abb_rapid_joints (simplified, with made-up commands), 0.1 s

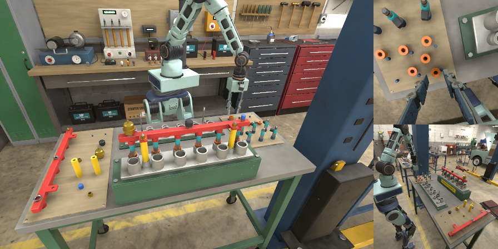R joints -13 32 18 117 -17 33 57, 409 197 62, 0 0 -100, -24 -97 0, 40. Torso joints 420. Base. Camera 1110 -516 567, -73 43 -54, 49 87 3
MoveAbsJ [-12.7,31.6,17.7,117.3,-17.1,33.5,56.5], v10, fine, tool0;
g_MoveTo 39.7;
Set_torso [419.9];
Set_base [0.0,0.0,0.0];

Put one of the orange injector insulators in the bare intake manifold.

MoveAbsJ [-13.0,32.2,17.4,117.3,-17.4,32.9,56.7], v30, fine, tool0;
